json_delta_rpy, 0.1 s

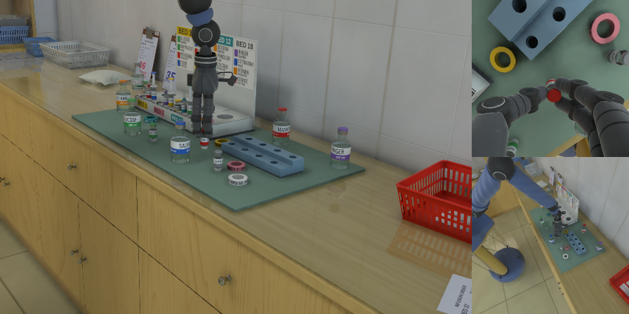R 282 -845 86, 1 -1 -100, -100 -3 -1, 8, tips 0 -15 177, 15 15 178, -15 17 178. Base. Camera -1157 -1157 544, 93 14 -34, 17 -99 4

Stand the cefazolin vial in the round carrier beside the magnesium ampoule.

{"arm": {"position": {"x": 9.6, "y": 9.1, "z": 9.3}, "rotation": {"roll": 0.0, "pitch": 0.0, "yaw": -1.1}, "grip": 0.00}}
